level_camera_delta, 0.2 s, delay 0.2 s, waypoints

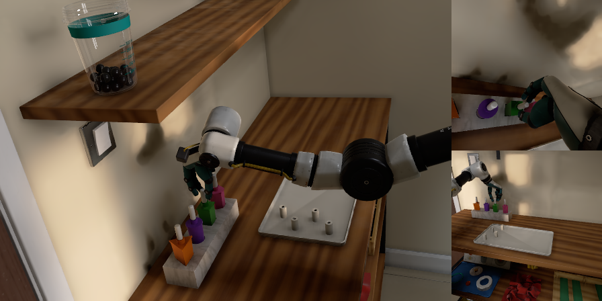R -141 617 985, 3 100 -1, -67 3 74, 24, tips 15 27 124, 24 66 125, 6 66 125, -10 41 65, -21 39 58. Base. Camera 758, -6 46 89, 99 14 0

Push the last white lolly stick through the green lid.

R500485500500500500504t500496500i500504501m500504500r500500501l500500500 B500501500
